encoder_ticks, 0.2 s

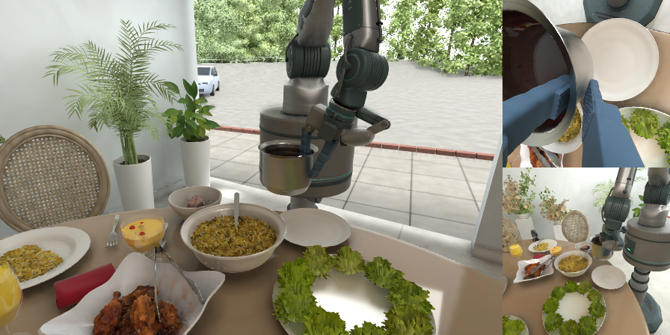R joints -37 33 125 -28 38 62, 372 171 180, -1 -37 -93, 1 93 -37, 12. Torso joints 253. Camera 1035 422 438, -79 -51 -34, -54 84 -1
1623,2425,3475,1735,2485,2755,12,253

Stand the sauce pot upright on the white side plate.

1567,2457,3442,1763,2502,2780,8,253
